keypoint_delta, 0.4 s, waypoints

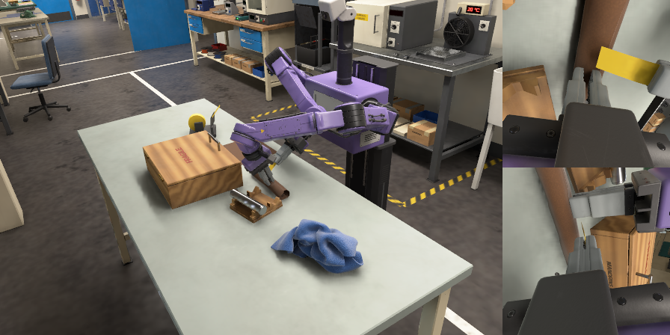R 41 679 1268, -71 57 -41, -50 -82 -28, 1. L 6 723 1210, 33 93 19, 80 -38 47, 9. Base. Camera 1644, -4 48 87, 100 8 0

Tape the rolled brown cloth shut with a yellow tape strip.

R492508492499496499503503501 L501506499503498503495501498 B500500500
